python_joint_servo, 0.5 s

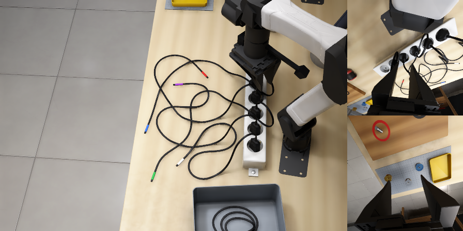R joints 0 28 72 83 89 -1, 398 -296 967, -5 2 -100, -2 100 3, 75. L joints 38 -23 121 82 91 -1, 161 225 979, 1 1 -100, 62 78 1, 30. Camera 147 1047 2074, 17 -52 -83, -97 -22 -6
right.servo_j([0.002, 0.480, 1.252, 1.455, 1.547, -0.017])
right.gripper.move(0.075)
left.servo_j([0.657, -0.394, 2.110, 1.428, 1.582, -0.013])
left.gripper.move(0.030)

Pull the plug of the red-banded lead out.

left.servo_j([0.647, -0.310, 2.255, 1.210, 1.583, -0.018])
